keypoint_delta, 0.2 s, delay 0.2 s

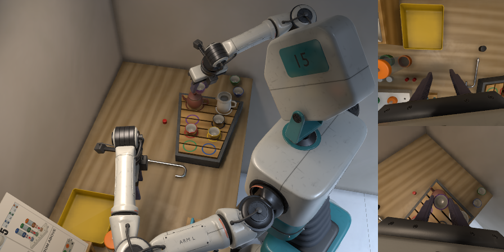R 35 993 994, -18 91 36, 89 0 46, 46. L -169 1021 576, 0 100 0, 2 0 100, 56. Base. Camera 1159, 0 78 63, 100 1 0

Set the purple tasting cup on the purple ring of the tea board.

R474558440505499500493499497 L500500500500500500500500500 B500500500
